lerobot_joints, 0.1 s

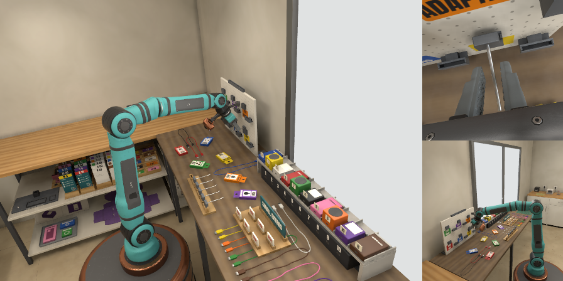R joints -18 1 102 -11 48 -155, 746 186 955, 50 0 -87, -2 -100 -2, 20. Camera 97 -1264 1759, 28 83 -48, 92 -37 -11
{"j1.pos": -17.9, "j2.pos": 1.0, "j3.pos": 102.2, "j4.pos": -11.5, "j5.pos": 48.5, "j6.pos": -155.2, "grip.pos": 18}

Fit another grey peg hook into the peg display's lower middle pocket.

{"j1.pos": -18.1, "j2.pos": -1.3, "j3.pos": 101.9, "j4.pos": -13.5, "j5.pos": 52.0, "j6.pos": -150.7, "grip.pos": 18}
